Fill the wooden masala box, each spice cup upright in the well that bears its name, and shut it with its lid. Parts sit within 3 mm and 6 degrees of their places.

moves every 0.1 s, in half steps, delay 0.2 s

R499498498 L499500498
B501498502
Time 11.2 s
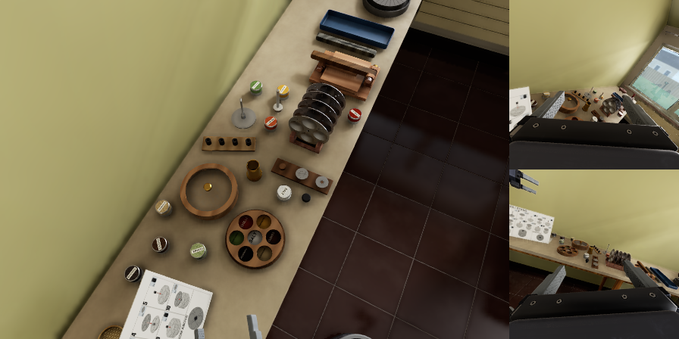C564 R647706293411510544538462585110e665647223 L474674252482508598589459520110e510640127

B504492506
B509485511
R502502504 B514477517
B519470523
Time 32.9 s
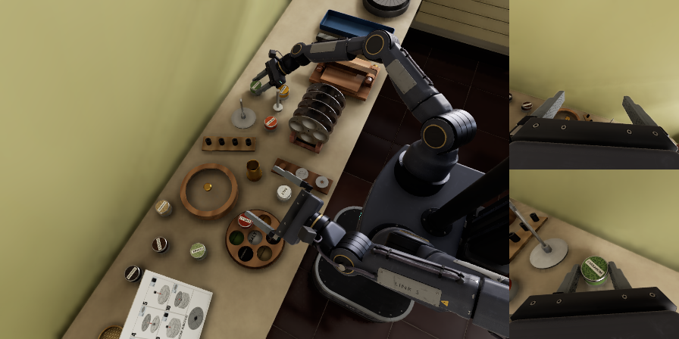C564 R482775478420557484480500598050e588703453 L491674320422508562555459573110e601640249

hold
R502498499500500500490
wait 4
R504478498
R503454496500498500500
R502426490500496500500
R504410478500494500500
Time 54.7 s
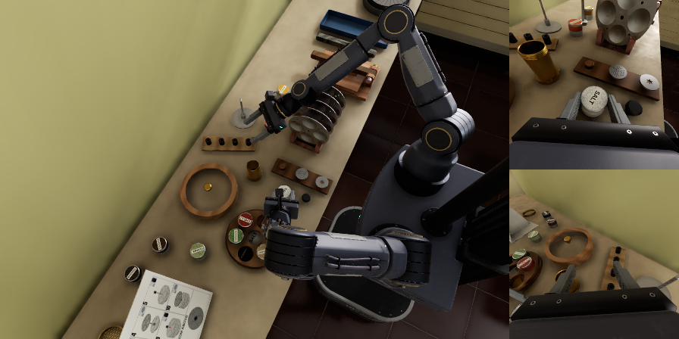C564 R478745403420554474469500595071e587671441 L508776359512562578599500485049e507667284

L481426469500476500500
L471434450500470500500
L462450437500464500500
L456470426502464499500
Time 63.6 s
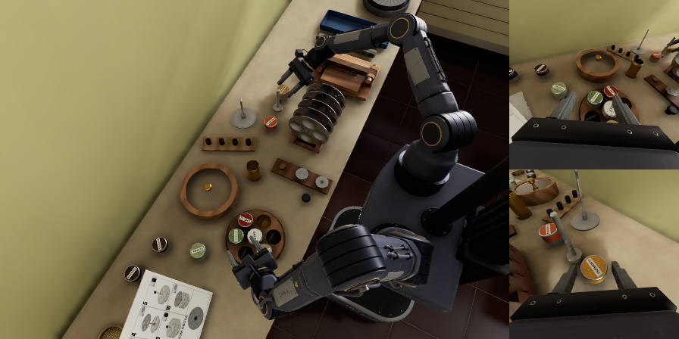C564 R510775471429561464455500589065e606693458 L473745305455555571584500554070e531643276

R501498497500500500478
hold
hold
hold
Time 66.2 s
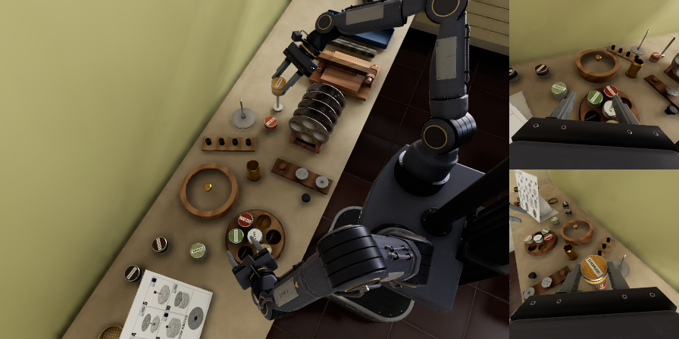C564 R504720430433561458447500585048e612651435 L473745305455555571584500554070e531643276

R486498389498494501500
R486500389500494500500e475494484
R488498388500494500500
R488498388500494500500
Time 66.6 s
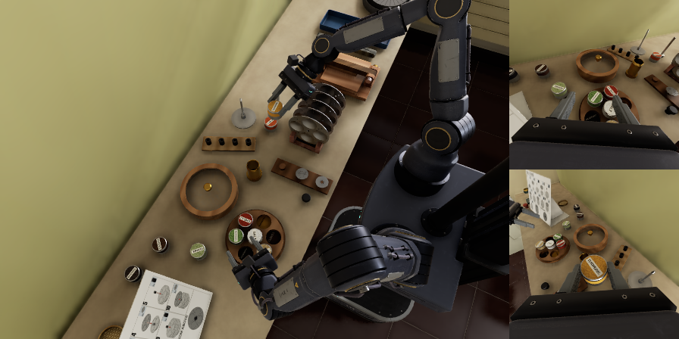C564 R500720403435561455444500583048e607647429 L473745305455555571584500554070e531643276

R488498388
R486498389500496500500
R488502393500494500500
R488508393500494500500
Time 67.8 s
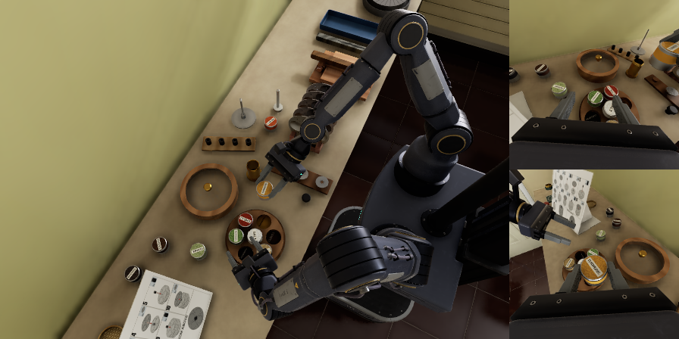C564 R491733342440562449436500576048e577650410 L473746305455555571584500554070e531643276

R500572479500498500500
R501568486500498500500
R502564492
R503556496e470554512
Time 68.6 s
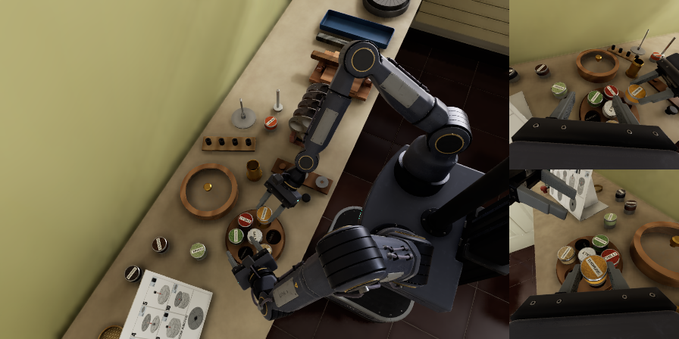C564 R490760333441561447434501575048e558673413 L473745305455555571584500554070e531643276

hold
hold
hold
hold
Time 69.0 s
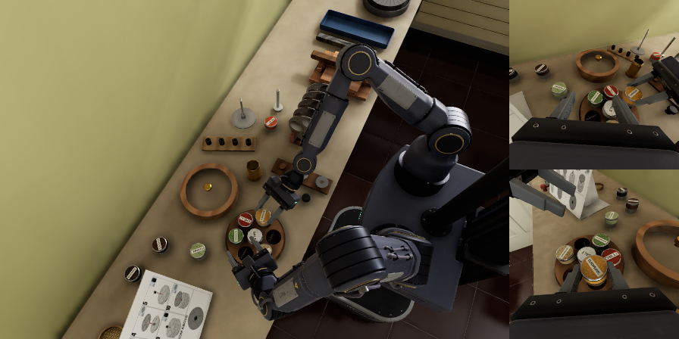C564 R489762332442561447433501574048e557675412 L473746305455555571584500554070e531643276

hold
R504498503
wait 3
R503514501
R504532503
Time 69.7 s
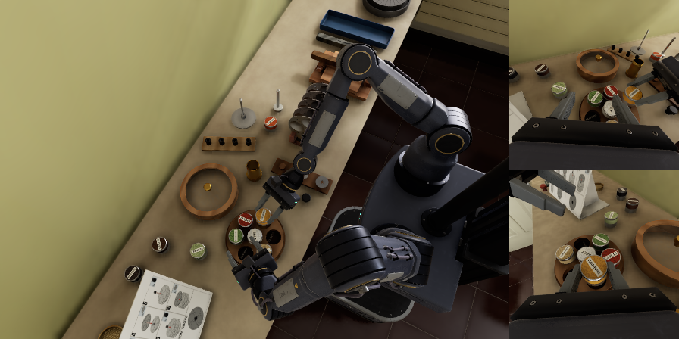C564 R489762332442561447433501574048e557675413 L473745305455555571584500554070e531643276

R502536504
R501528502
R503524501
R503520501
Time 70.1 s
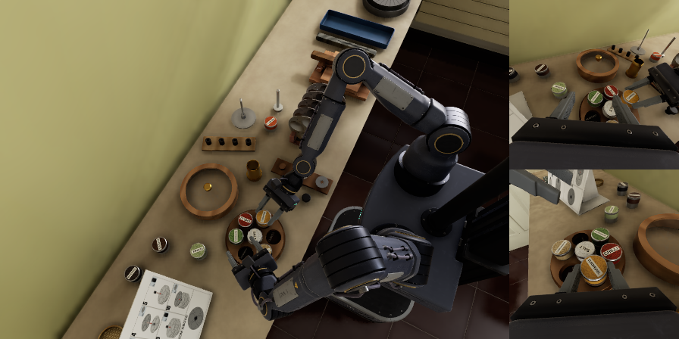C564 R489768333442561447433501574048e555680414 L473746305455555571584500554070e531643276

R503518501
R503518501
hold
hold
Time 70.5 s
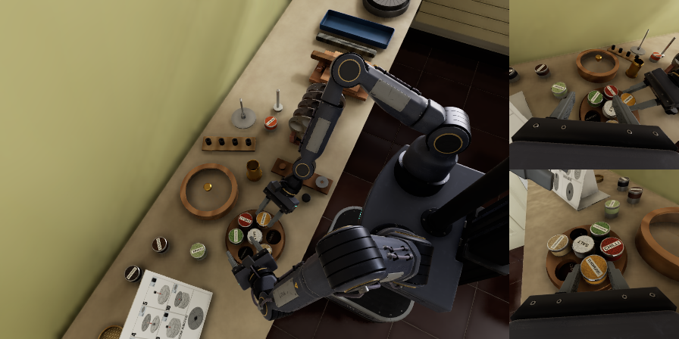C564 R489773333442561447433501574048e554685415 L473745305455555571584500554070e531643276

R503500501500500500516
hold
hold
hold
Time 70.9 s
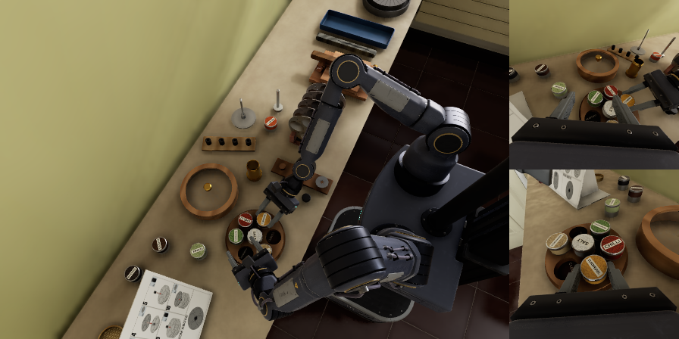C564 R489774333442561447433500574050e553687415 L473745305455555571584500554070e531643276

R503496501 L502496504
R507482505 L500484518501504502500
R511464512 L497472538501510502500
R504446525 L492456561500516500500
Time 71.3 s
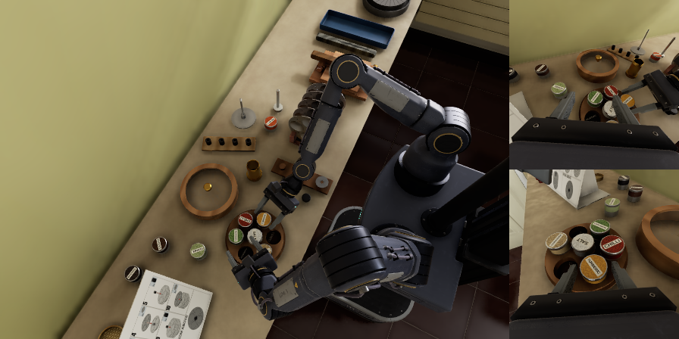C564 R489774333442561447433501574064e553687415 L473745305455555571584500554070e531643276

R492438536 L489444576500522500500
R475442554500498500500 L487436586500524500500
R459448572 L486432593500524500500e516488530
R453454582500498500500 L486432596500526500500
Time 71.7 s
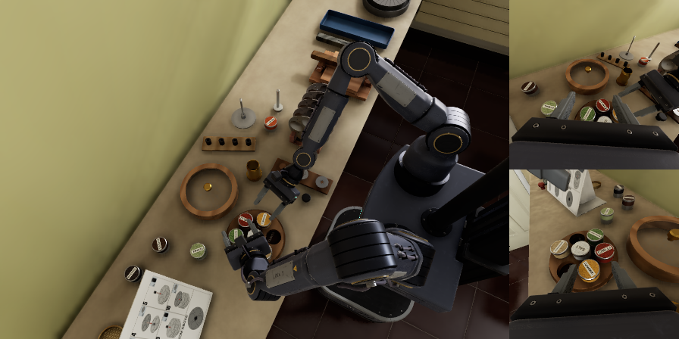C564 R489762339442561447433501574064e559678418 L470736319465554576591500542070e535639278

R453454582500496500500 L487432595500526500500
R454456579 L487436586500524500500
R453456577501498502500 L490442578501522502500
R456462571 L493458558501516502500
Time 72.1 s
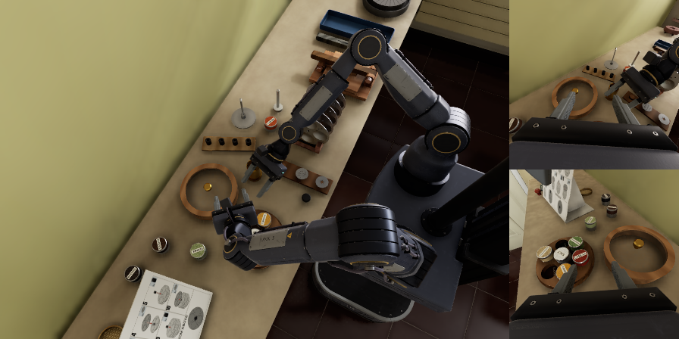C564 R478752356443561445431501572064e565672423 L467721339480555581597500524070e538637284

R461464564500498500500e506506511 L497470540500510500500
R472472549e503508510 L500482521
R483482532
R492490515501500502500
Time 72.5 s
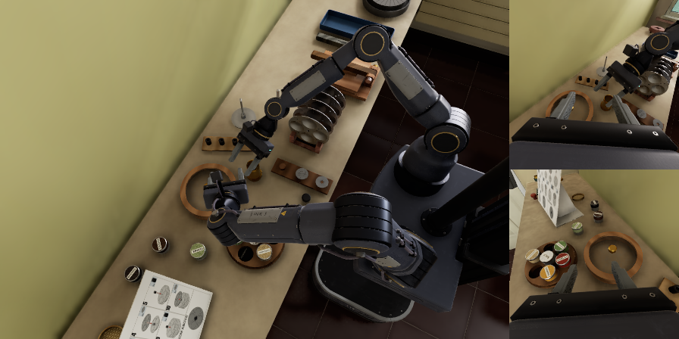C564 R469744372444561444430501571064e568672426 L465713351489555583599500514070e537638290

hold
hold
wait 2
R502498499
R501498497
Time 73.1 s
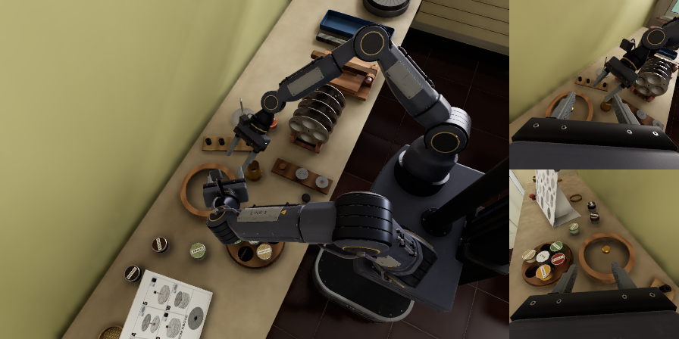C564 R467743374444561445430500571064e568672426 L465713351489555583599500514070e537638289

hold
hold
hold
B500501499
B500506497
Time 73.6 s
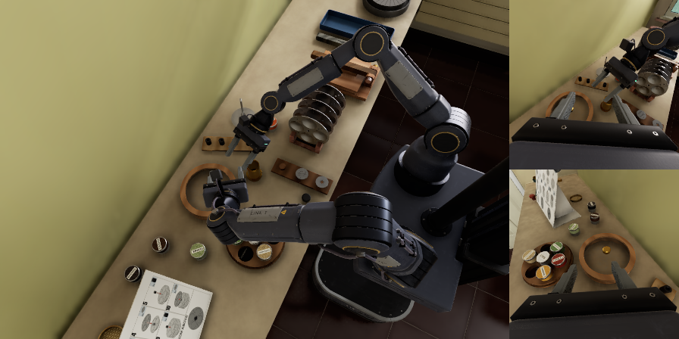C564 R467743373444561445430500571064e568672426 L465713351489555583599500514070e537638289

B499513494
B498520491
B498526488
B498532485
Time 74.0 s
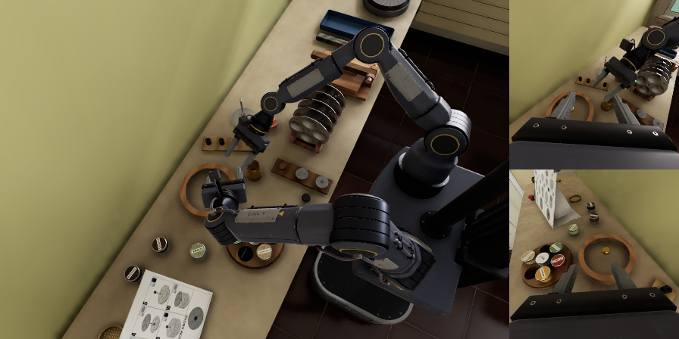C564 R467743372443561445431500572064e568672424 L464713350490555583599500512070e535638288

B498537482
B498543479
B497548477
B497554475
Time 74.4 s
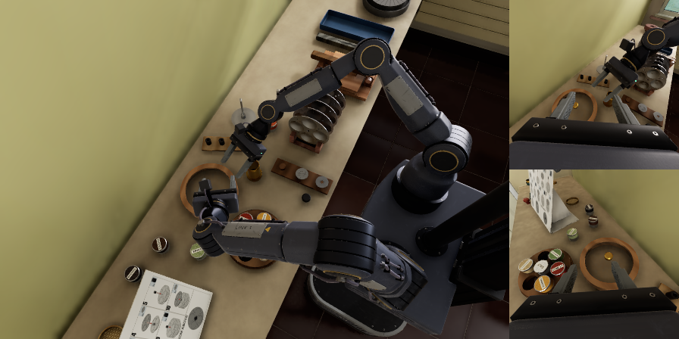C564 R463743366440561448434500576064e567672414 L459713344494555583600500508070e528638279

B497559472
B497563470
B497565469
B497567468
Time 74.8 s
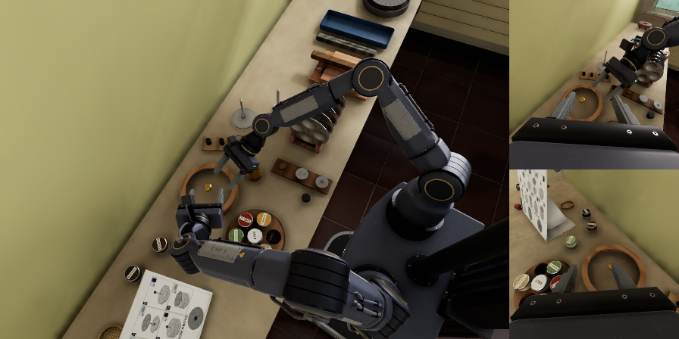C564 R456743356436561453441500580064e564672396 L451713334500555584600500500070e515638265

B497570466
B497572465
B497573465
B497572466
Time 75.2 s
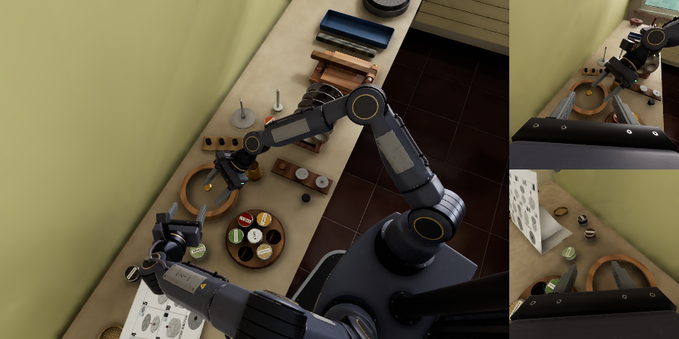C564 R447743345432561460449500586064e558672375 L440713324509555583599500490070e497638249

B497573465
B497574464
B496572466
B496570467
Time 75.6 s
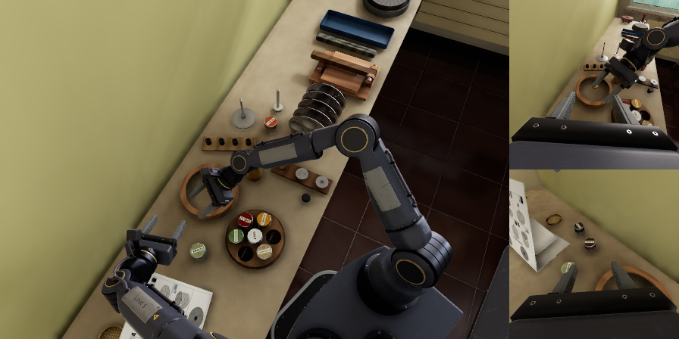C564 R436743335428561467458500591064e550672352 L426713314517555582598500479070e476638234

B497567468
B497564469
B497559472
B497556473
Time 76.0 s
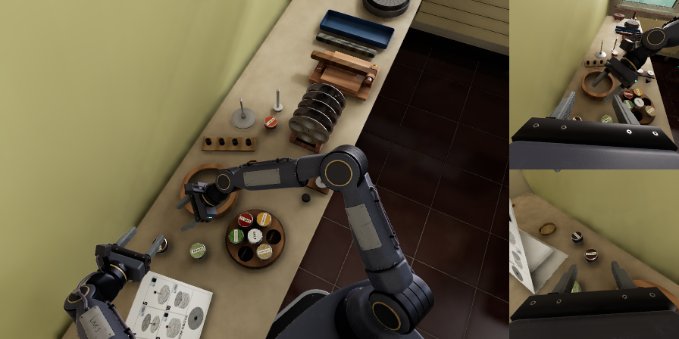C564 R425743325425561474467500595064e539672332 L413713306525555580595500470070e454638221

B498550476
B498547478
B498540481
B497535483
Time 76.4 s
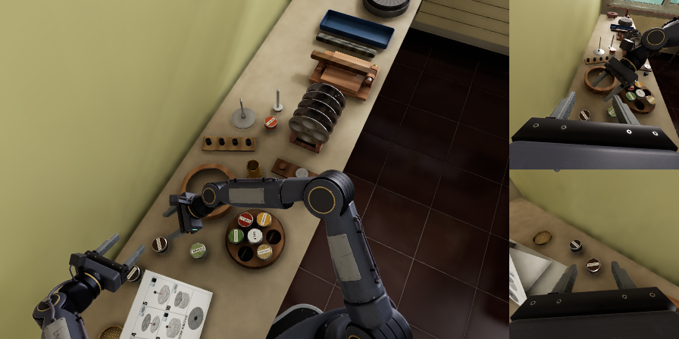C564 R415743319424561480475500597064e530672316 L402713300532555578593500462070e436638212

B498528487
B499522490
B499515493
B499509495
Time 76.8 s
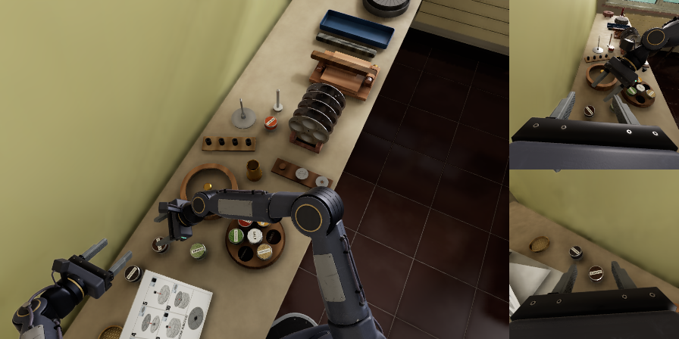C564 R409743315423561484479500598064e523672306 L395713297535555576591500458070e424638208

hold
hold
hold
hold
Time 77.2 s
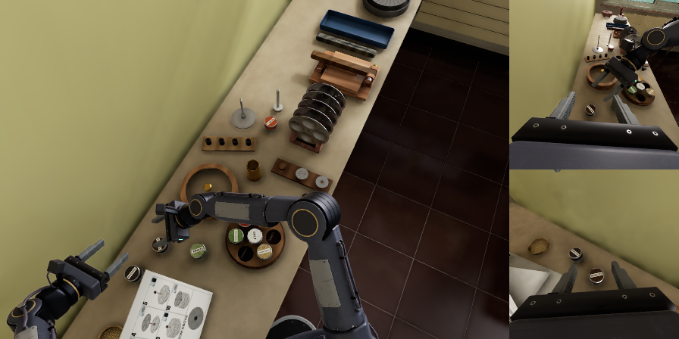C564 R408743315423561485480500598064e521672303 L394713297536555576590500457070e420638206

hold
R519498506500502500500 L496518493498498501500
R542498516501506502500 L492540489495498503500
R566498526499508503500 L486564482491496505500
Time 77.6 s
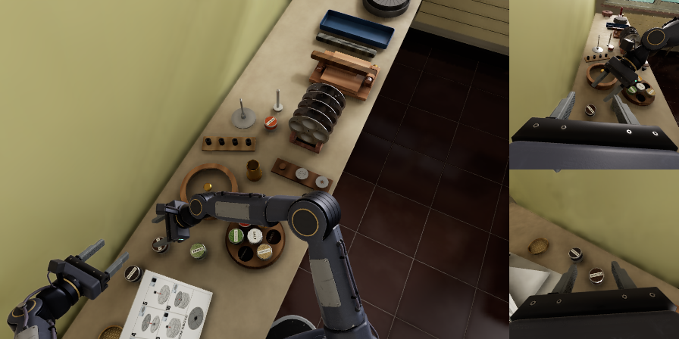C564 R408743315423561485480500598064e521672303 L394713297536555576590500457070e420638206

R583498533499510503503 L481584476488494507497
R593498539499510503500 L477596474487492505500
R601498541500512504500 L473604471485492506500
R599498540500512504500 L473602471485492506500
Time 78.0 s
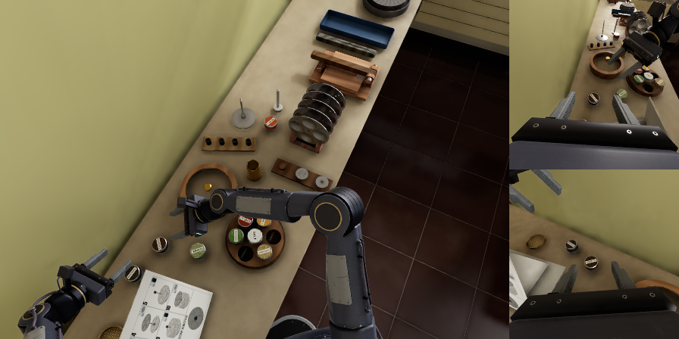C564 R423743321421560490487500599064e533670305 L390729293531561573592500461070e417641210

R601498541499512503503 L472604469485494506500
R596498539497510504500e585510493 L475598470486494508500
R595500538500512504500e584514491 L477592474488494507500
R592502537500512504500 L482572480488494504500
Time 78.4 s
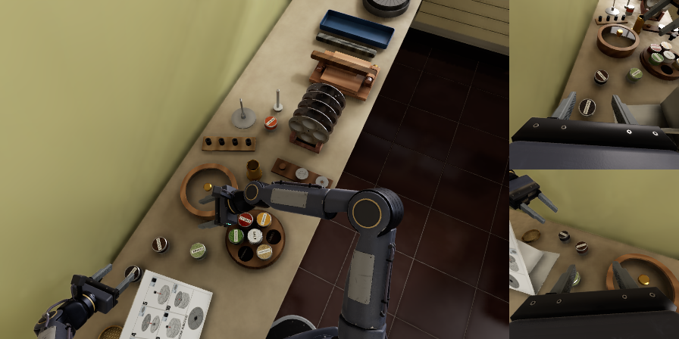C564 R445743330418558497496500600068e552669304 L384751287525570567594499465067e411649218

R587500535499510503500 L487550484492496502497
R583502533499510503500 L494532494
R575504530501510502500 L499516503
R558508523501506502500 L502506504
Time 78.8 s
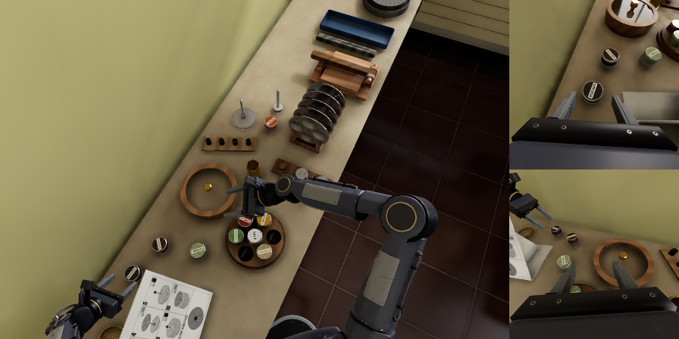C564 R464743338417556504505500600068e569671301 L380766283521575562595500468067e406656224

R537510514499504503500
R517506507
hold
hold
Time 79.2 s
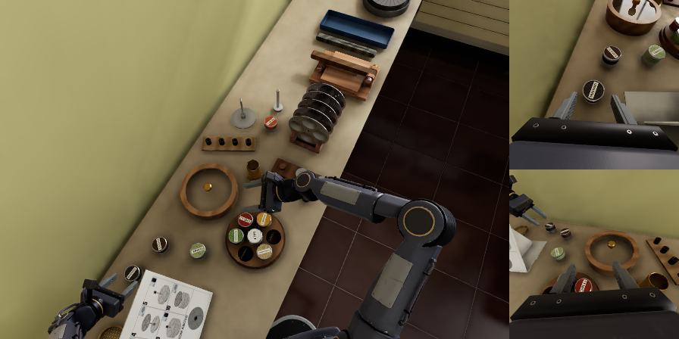C564 R475745343416554508509500600068e578673298 L380768284521575562595500468064e405658225

R501500497
L501502502
L505518513
L507534526498498501500
L508540528e499532532
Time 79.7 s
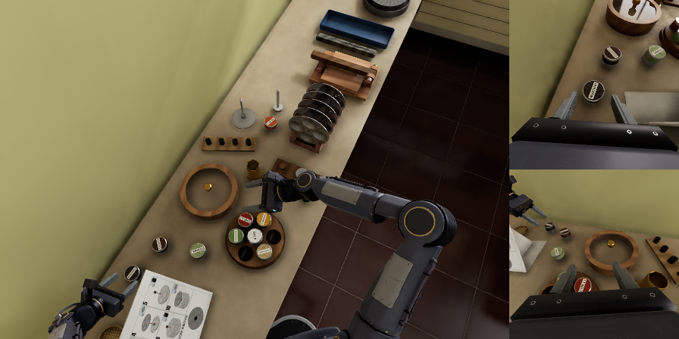C564 R476745343416554508509500600068e578673298 L380768285521575563595500468064e405658226

L507532521e498530526
L504518507e498516513
Le498506505
hold
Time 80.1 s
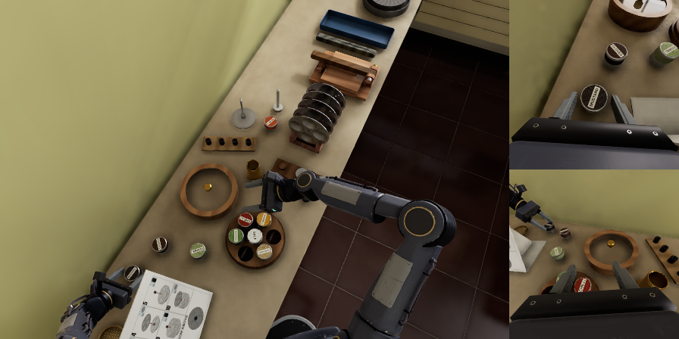C564 R475746343416554508509500600068e578673298 L382776290520576562595500469064e405664231

L502498499500500500478
hold
hold
hold
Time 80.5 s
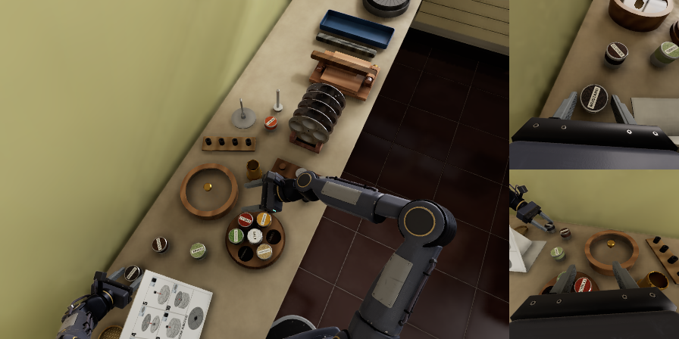C564 R475745343416554508509500600068e578673298 L382776290520576562595500469064e404664232

hold
hold
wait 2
L499478498502500499490
L499452498502502499500
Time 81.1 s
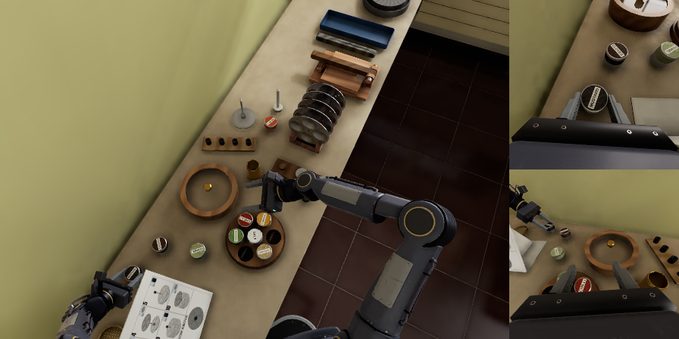C564 R475745343416554508509500600068e578673298 L382776290520576562595500469049e404664232

L501424497501502502500
L504406498
L504392500500502500500
L508388502
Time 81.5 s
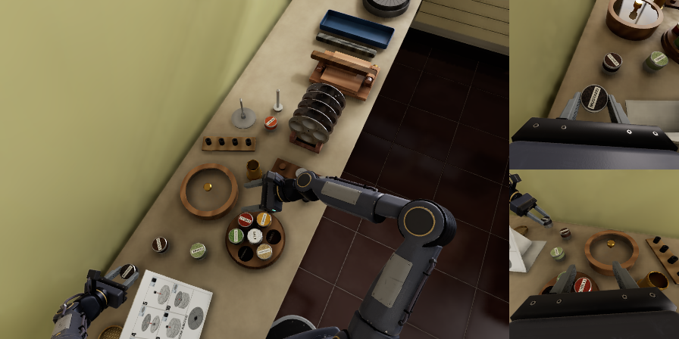C564 R475745343416554508509500600068e578673298 L382764290520576562595500469049e408659229

L515384508500504500500
L524388512500504500500
L537396519500506500500
L550406525
